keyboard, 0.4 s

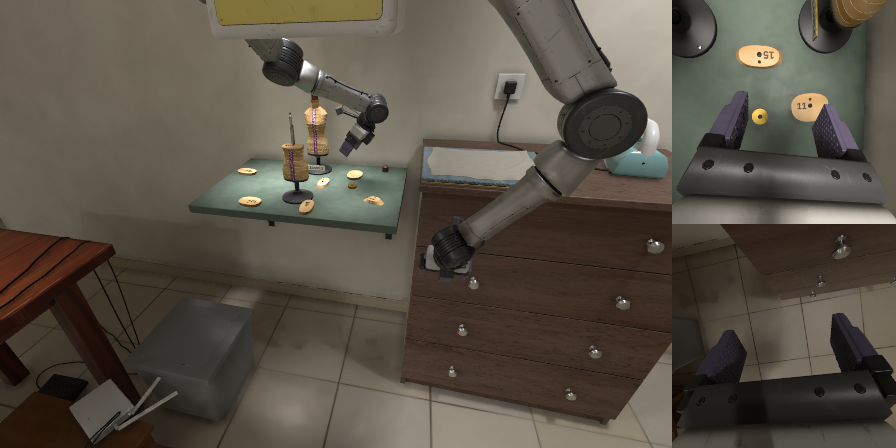R 265 559 687, 14 82 56, 97 0 -24, 94. L 39 380 1170, -51 82 25, 45 0 90, 72. Base. Camera 1340, -1 51 86, 100 3 0

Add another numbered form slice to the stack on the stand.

L> d5 w2 i2 e15 j2
